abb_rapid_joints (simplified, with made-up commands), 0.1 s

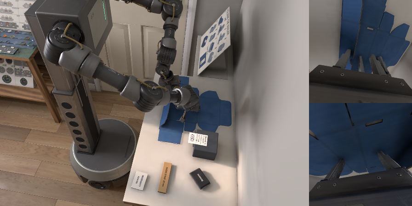R joints 62 9 -97 50 -44 10 40, 577 -29 18, 1 51 -86, -100 2 0, 100. L joints 78 -2 -120 89 -61 -31 90, 494 20 72, 33 0 -94, 94 -1 33, 58. Torso joints 869. Base. Camera 542 -981 1156, -10 64 -76, 99 16 0
T_ROB_R: MoveAbsJ [62.2,9.4,-96.6,50.2,-44.3,9.8,39.5], v10, fine, tool0;
T_ROB_R: g_MoveTo 99.6;
T_ROB_L: MoveAbsJ [78.2,-1.8,-120.0,89.0,-60.5,-30.7,90.3], v10, fine, tool0;
T_ROB_L: g_MoveTo 57.9;
Set_torso [869.3];
Set_base [0.0,0.0,0.0];

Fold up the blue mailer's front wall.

T_ROB_R: MoveAbsJ [61.7,8.5,-97.3,48.4,-44.1,10.2,38.9], v80, fine, tool0;
T_ROB_R: g_MoveTo 100.0;
T_ROB_L: MoveAbsJ [79.6,1.5,-117.1,97.9,-65.2,-27.4,95.3], v400, fine, tool0;
T_ROB_L: g_MoveTo 47.0;
